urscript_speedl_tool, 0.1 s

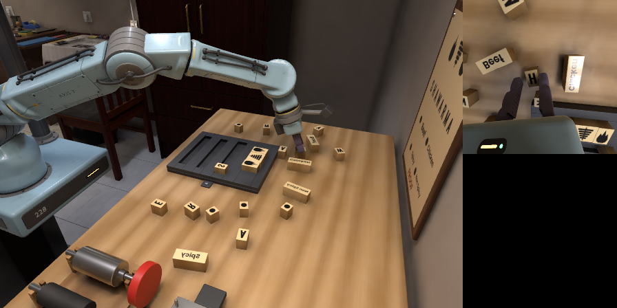R 179 411 680, 37 93 -5, -14 0 -99, 29. Base. Camera 449, -1 54 84, 100 1 0

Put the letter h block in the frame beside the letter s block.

speedl(in_tool([-0.005, 0.000, 0.014, 0.00, 0.00, 0.00]), a=5)
rq_move(152)
set_base([0.000, 0.000, 0.00])
